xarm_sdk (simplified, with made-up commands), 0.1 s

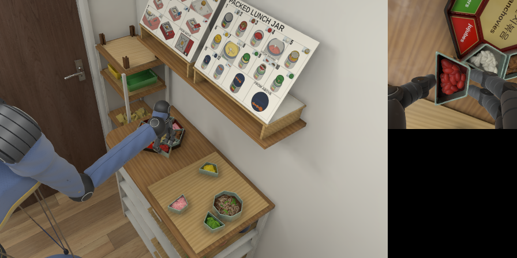R 744 -300 96, 2 -1 -100, 100 -8 2, 54, tips 0 -39 176, 15 37 178, -15 37 178. Base. Camera -258 -966 1369, 65 32 -69, 48 -88 4
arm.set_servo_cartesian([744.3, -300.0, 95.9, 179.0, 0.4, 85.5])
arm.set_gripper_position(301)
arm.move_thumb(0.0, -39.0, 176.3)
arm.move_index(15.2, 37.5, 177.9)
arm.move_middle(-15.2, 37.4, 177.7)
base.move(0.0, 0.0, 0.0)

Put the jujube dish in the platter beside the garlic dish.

arm.set_servo_cartesian([765.1, -250.2, 96.2, 179.6, -0.1, 97.0])
arm.set_gripper_position(217)
arm.move_thumb(0.0, -22.9, 172.3)
arm.move_index(15.2, 22.7, 174.8)
arm.move_middle(-15.2, 22.6, 174.6)
base.move(0.1, 0.1, 0.0)
